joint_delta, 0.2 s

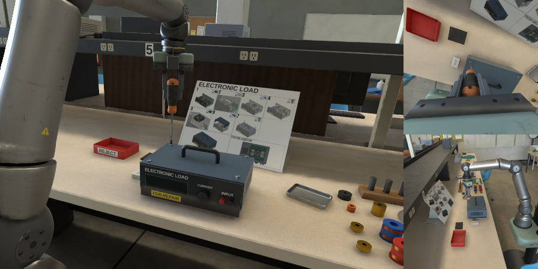R joints 6 14 1 81 0 85 -27, 528 -47 257, 0 0 -100, 37 -93 0, 31. Torso joints 443. Base. Camera -194 -362 388, 91 28 -30, 31 -95 6

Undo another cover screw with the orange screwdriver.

R526501537503490497215490 B500500500
